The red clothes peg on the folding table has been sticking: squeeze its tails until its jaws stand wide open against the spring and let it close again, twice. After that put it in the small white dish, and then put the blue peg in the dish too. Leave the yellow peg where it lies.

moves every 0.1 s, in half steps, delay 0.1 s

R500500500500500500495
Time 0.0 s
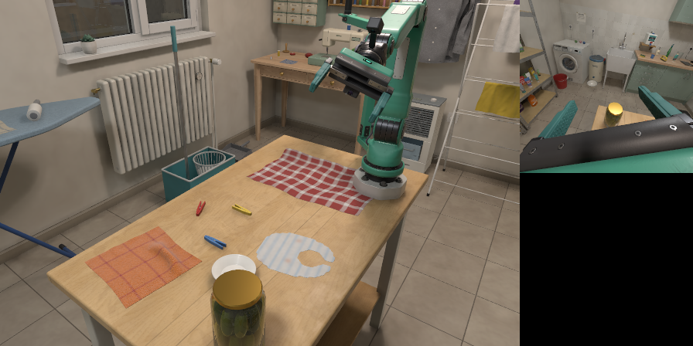C529 R535554413453528416414465537110

R492506507501502502500
R481514518503504501490
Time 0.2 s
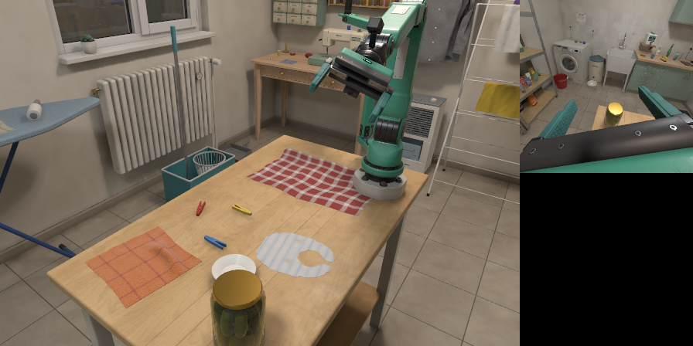C529 R535554413453528416414465537108

R462528538508510502500
R443542561514514501495
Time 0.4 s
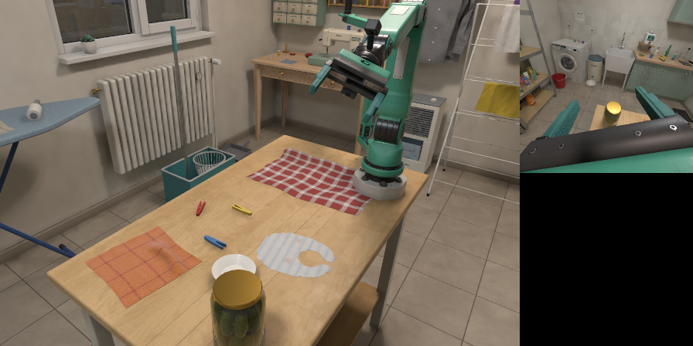C529 R533555415451529417415464538100

R429556577525518499500
R421564586532518495495
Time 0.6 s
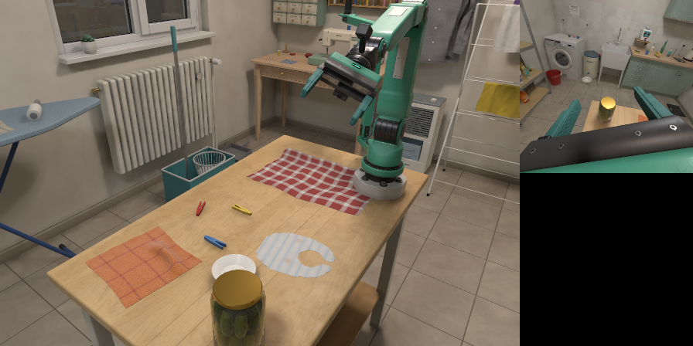C529 R528559420448532421417462540095

R419566587537518492500
R421566586540516488495
